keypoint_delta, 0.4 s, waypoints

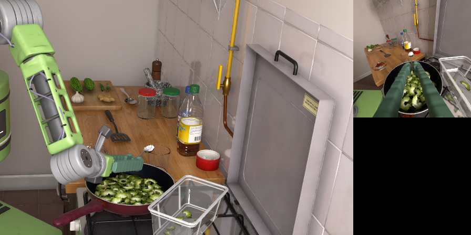R -64 698 1376, 38 38 85, 91 0 -41, 7. Camera 906, 3 37 93, 100 -9 0

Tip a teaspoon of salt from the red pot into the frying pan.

R468497450503518490490518496
